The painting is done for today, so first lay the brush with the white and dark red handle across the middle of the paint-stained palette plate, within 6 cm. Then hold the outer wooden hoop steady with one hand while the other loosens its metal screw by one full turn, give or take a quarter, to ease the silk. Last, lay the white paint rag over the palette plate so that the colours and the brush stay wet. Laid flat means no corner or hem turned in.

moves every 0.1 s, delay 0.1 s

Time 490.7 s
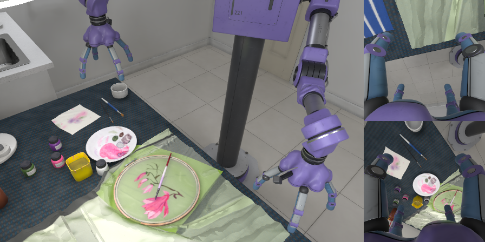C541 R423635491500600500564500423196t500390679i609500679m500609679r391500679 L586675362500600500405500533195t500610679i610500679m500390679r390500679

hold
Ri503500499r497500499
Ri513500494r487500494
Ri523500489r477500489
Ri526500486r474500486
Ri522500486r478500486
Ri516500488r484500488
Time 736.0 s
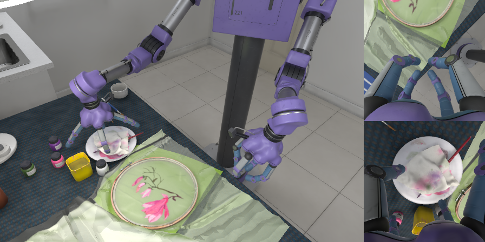C541 R418695446508600502534500406134t500423679i646500657m500576679r354500657 L552674386471596504443479579035t500527679i527500679m500473679r474500679

R498474498500501500500
R497473496500505502500
R496475494500508503500
R495480494499509504500
R495484495499510504500
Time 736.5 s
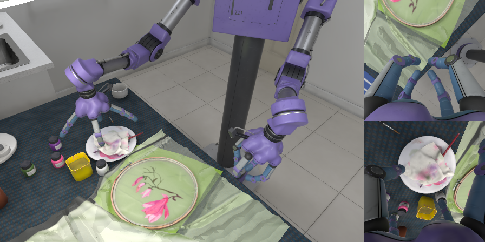C541 R417682444504600501526500403134t500423679i646500657m500576679r354500657 L552674386471596504443479579035t500527679i527500679m500473679r474500679

R496489496499508503500
R497492496500505502500
R498496498500503502500
hold
R501501500500500500500
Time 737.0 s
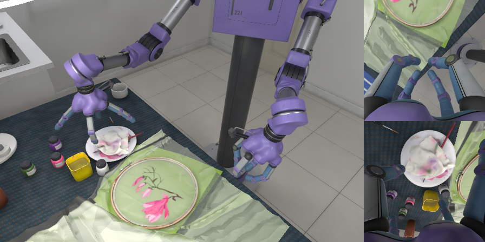C541 R414677443499600500515500401134t500423679i646500657m500576679r354500657 L552674386471596504443479579035t500527679i527500679m500473679r474500679

hold
R500501500t500505500m500494500
R499505502500498499500t500512500m500488500
R499510504500495499500
R499513504500494499500t500511500m500488500
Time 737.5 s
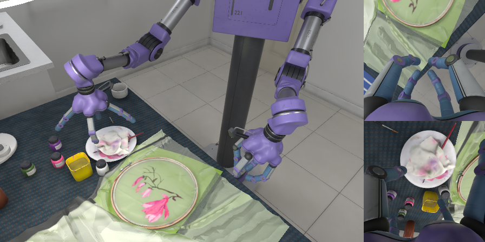C541 R414678443500600500517500402119t500431679i646500657m500569679r354500657 L552674386471596504443479579035t500527679i527500679m500473679r474500679

R498513504500495499500t500512500m500488500
R498513504500495498500t500512500m500488500
R498513504500494498500t500512500m500488500
R499512504500494499500t500504499i499500501m500494499r501500501
R499513504500495499500t500504500i500500501m500496500r499500500
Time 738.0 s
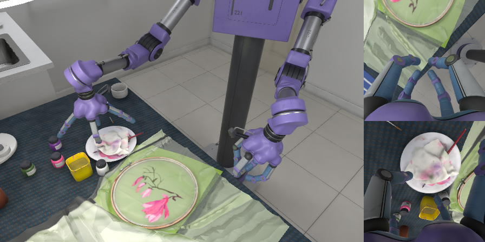C541 R414685445503600501528500404085t500448679i646500657m500552679r354500657 L552674386471596504443479579035t500527679i527500679m500473679r474500679

R499513504500496499500t500505499i499500501m500494499r501500501
R499512503500497499500t500501500i501500500m500499500r500501500
R499511502500497499500t500504499i498500502m500493499r502500502
R499511501t500499500i501500499m500501500r497500497
R499511500
